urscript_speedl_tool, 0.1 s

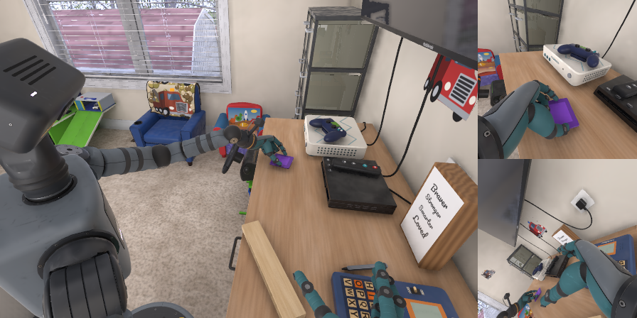R 141 344 182, -4 0 100, 100 -7 4, 96, tips 15 -12 123, 21 106 124, 4 106 125, -13 107 122, -28 104 102. L 150 524 733, 65 70 -29, -42 1 -91, 36, tips 15 -12 125, 15 -82 126, 6 -44 66, -10 -40 58, -21 -40 53. Camera 548, -1 58 81, 100 2 0

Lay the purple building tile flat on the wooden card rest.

speedl(in_tool([0.000, 0.000, 0.000, 0.00, 0.00, 0.00]), a=5) # right
rq_move(0) # right
set_thumb([0.000, 0.000, 0.000]) # right
set_index([0.000, 0.000, 0.000]) # right
set_middle([0.000, 0.000, 0.000]) # right
set_ring([0.000, 0.000, 0.000]) # right
set_little([0.000, 0.000, 0.000]) # right
speedl(in_tool([0.073, 0.123, -0.026, -0.14, -0.02, 0.12]), a=5) # left
rq_move(200) # left
set_thumb([0.000, 0.000, 0.000]) # left
set_index([0.000, 0.000, 0.000]) # left
set_middle([0.000, 0.000, 0.000]) # left
set_ring([0.000, 0.000, 0.000]) # left
set_little([0.000, 0.000, 0.000]) # left
